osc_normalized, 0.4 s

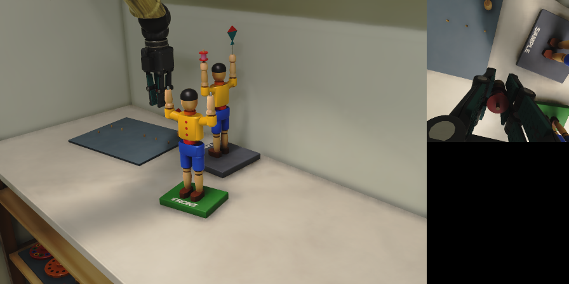R 826 -299 196, 0 0 -100, -12 -99 0, 19. Base. Camera -173 -1106 598, 78 49 -39, 52 -85 -3

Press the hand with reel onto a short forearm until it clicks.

[-0.307, -0.511, 0.312, 0.000, 0.000, 0.000, 0.83, 0.000, 0.000, 0.000]
